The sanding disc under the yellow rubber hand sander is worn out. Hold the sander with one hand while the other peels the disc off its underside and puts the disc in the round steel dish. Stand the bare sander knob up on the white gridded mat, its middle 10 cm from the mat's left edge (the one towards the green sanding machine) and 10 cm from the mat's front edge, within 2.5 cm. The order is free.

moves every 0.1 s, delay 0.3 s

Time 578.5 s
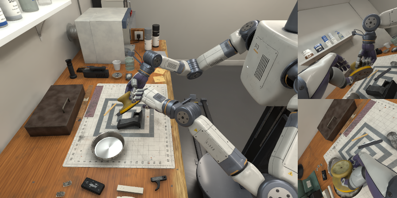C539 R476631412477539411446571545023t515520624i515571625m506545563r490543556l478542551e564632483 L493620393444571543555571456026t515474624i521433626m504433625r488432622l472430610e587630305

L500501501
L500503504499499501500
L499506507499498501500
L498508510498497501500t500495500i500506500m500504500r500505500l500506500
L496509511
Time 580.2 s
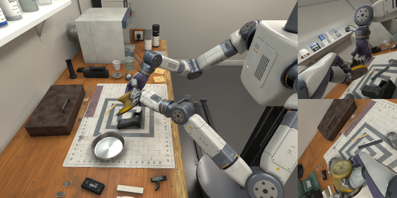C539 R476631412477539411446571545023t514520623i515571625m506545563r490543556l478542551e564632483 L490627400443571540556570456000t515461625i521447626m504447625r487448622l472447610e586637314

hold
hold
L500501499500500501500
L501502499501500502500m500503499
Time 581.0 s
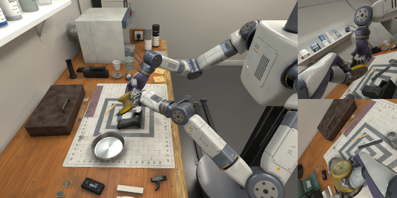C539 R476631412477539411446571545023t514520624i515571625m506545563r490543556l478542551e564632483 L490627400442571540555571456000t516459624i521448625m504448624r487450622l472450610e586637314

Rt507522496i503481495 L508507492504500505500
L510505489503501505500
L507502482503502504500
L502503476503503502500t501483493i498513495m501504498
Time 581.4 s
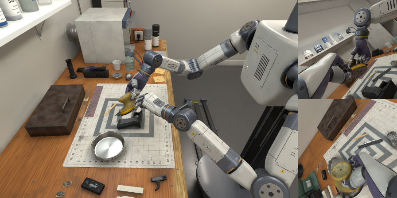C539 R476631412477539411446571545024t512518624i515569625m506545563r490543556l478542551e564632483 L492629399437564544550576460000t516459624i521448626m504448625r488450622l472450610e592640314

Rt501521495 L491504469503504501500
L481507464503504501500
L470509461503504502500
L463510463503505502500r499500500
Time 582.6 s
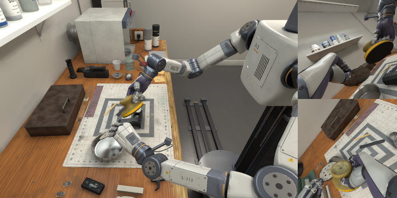C539 R480634408476541412438563546022t516520625i516569625m506545563r490543556l478542551e566633486 L467637368439553559538585463000t515459624i519448626m504448625r487452621l472450610e574608298

R524515471509493516500 L500500500
R524515471509493516500e511511493
R523515471509493517500e511510493 Lt501483493i500514494m500505497r501500500
R523515472509493517500e511510492
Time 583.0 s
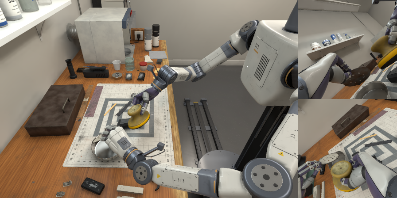C539 R488640397475547415422541546022t515520624i516569625m506545563r490543556l478542551e571639484 L463638366440553560538585463000t515459624i519448626m504448625r487452621l472450610e571607301

R522514474508494515500e511510491
R519512477507495513500
R513509484505496510500
R509506489503497507500
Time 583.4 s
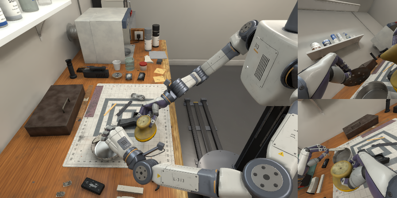C539 R497647385471552419411516542022t515520624i516569625m506545563r490543556l478542551e575643481 L462638366440553560538585463000t515459624i519448626m504448624r488452621l472450610e571607301

hold
Lr500499501
R500500500
hold
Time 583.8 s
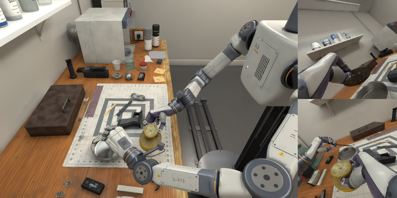C539 R503650378468554422407499537022t515520624i516569625m506545563r490543556l478542551e579646478 L463638366440553560538585463000t515459624i519448626m504448624r488452621l472450610e571607301

hold
R500503501 L500503500500501501500
R501506501500499499500 L500506501499501502500
R501512502 L500511501499502503500
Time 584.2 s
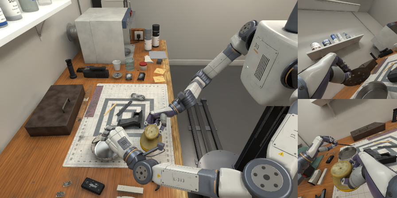C539 R503651378468554422407499537022t515520624i516569625m506545563r490543556l478542551e579646478 L462638366440553560538585463000t515459624i519448626m504448624r488451622l472450610e571607301

R502517501499499498500 L500514502499502504500
R502521501 L500517501499502504500
R502522501499499498500e507503503 L499518502500502504500
R502521501499499499500e505502503 L499518501
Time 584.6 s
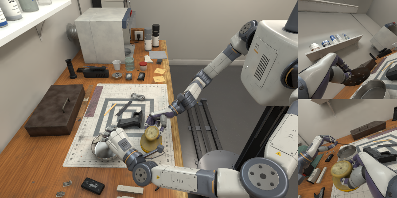C539 R504654378469554422407500536022t515520624i516569625m506545563r490543556l478542551e580646478 L462641366439552560534586461000t515459624i519448626m504448624r488451622l472450610e570608302

R501518501 L500517502t501487495i501511496m500503498r500501500
R501513501 L501514500t500496499i501503499m500501500r500501500
R500508500 L503513498t500501500i499499500m500499500r500499500l500499500
R500505500 L504512496t500503500i499497500m500497500r500496500l500496500
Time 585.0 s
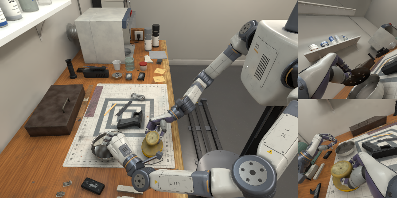C539 R504663378471553420406502535022t515520624i516569625m506545563r490543556l478542551e582648479 L462648367438549562530587460000t515459624i519448626m504448624r488451622l472450610e568612307

R500503500t502515497i501486496 L505511495t500505499i499494500m500495499r499492501l500495500
Rt500505499i500495499 L504509496t500514500i500484499m500487500r500483500l500482500
Rt500499500i500501500 L504508496499500500500t500511501i501487500m500489501
Rt500497500i501503500 L503506497i501492500
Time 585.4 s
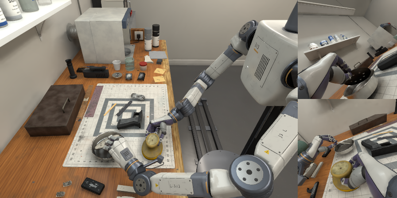C539 R504666378472553420406502535022t515520624i516569625m506545563r490543556l478542551e584649479 L463653366438549562530587461001t515462624i519446626m504445624r488449622l472448609e568615309

Rt500495500i501505500 L502504498t500502500i502499500r500496500
Rt500486500i500516500m500499505r500498504l500498504 Lm500499500
Rt500488500m500500506r500499503l500499503
Rt500494500i500510500m500500506r500498507l501498506
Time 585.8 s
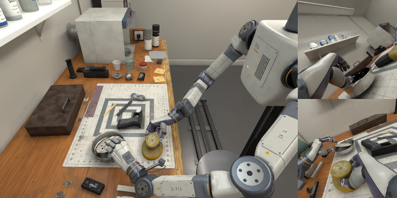C539 R505666378471553420406502535026t515517625i516572625m506545563r490543556l478542551e584649479 L465656364438550561530587460025t515473625i520433626m504434625r488434622l472432610e569616309

Ri500502500m500500506r500499504l500500503 L500500500
Rm500499505r500500504l500500503
Rm500499504r500500502l500500502
R501500501r500500502
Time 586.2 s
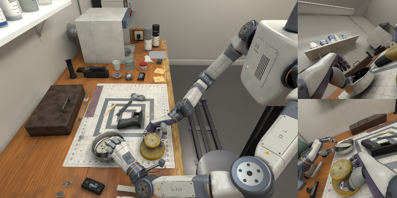C539 R505666378471553420406502535045t515506625i516587625m506544569r490541561l478540556e584649479 L465656364438550561530587460025t515473624i521433625m504433625r488433622l472431610e569616309

R502499504t500488500i500513500 L501500499
R502497507t500481498i500516499r500500502l500500501 L502499498
R503494511i500516498r500499501 L504497496
R505492514r500499501 L505494495
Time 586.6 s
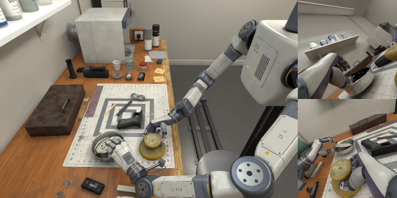C539 R505666379471553420406502535044t515506625i515587626m506543574r490541564l478540558e584649479 L465656364438550561530587460025t515473624i521433625m504433625r488433622l472431610e569616309

R506487517l501499501 L507490493
R507482518e499495521 L508485493
R507477519e497493522 L508479492t500512500i500488500m500488500r500489500l501488500
R507473520e496492523 L507474493t500518500i500482500m500484500r500482500l500484500
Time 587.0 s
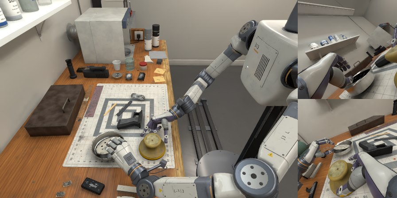C539 R506664383471553420406502535071t515488623i515605624m506543574r490540566l478540559e585649483 L466655363438550561530587460025t515473624i521433625m504433625r488433622l472431610e571616307

R506473520 L506471493m500485500l501487500
R505475518 L506468494l501493499
R505481513 L505469495i500498500l500496499
R503487509 L505472496
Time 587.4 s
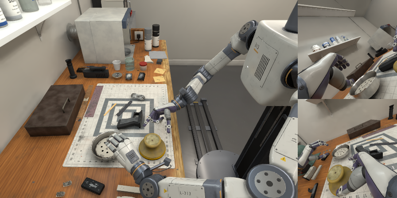C539 R509654391471553420406502535071t515488623i515606624m506543574r490540566l479539560e585647491 L469646360438550561530587460050t515486624i521420626m504421625r487420622l472418610e575611300

R501493505 L504479496
R500497502 L502485497
L501491499
hold
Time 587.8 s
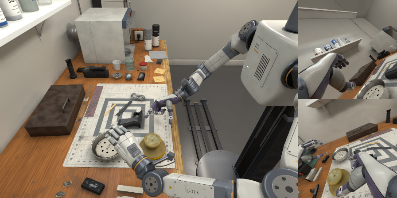C539 R511647396471553420406502535071t515488623i515606624m506543574r490540566l479539560e584645497 L472635358438550561530586460060t515491624i521416625m504416625r487415622l472413609e578605294

hold
hold
hold
hold
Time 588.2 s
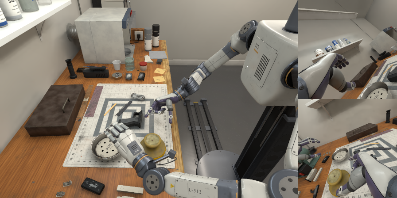C539 R511647396471553420406502535071t515488623i515606624m506543574r490540566l479539560e584644497 L472631357438550561530586460060t515491624i521416625m504416625r487415622l472413609e579603292

hold
hold
hold
hold
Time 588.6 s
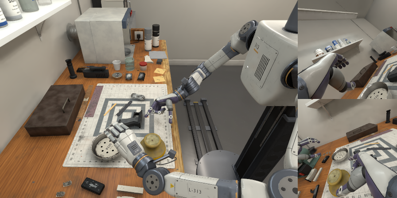C539 R511647396471553420406502535071t515488623i515606624m506543574r490540566l479539560e584644497 L472631357438550561530587460060t515491624i521416625m504416625r487415622l472413609e579603292

hold
hold
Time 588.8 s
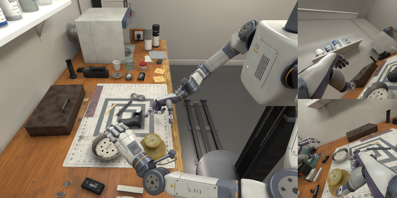C539 R511647396471553420406502535071t515488623i515606624m506543574r490540566l479539560e584644497 L472631357438550561530587460060t515491624i521416625m504416625r487415622l472413609e579603292

hold
hold
hold
hold
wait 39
done
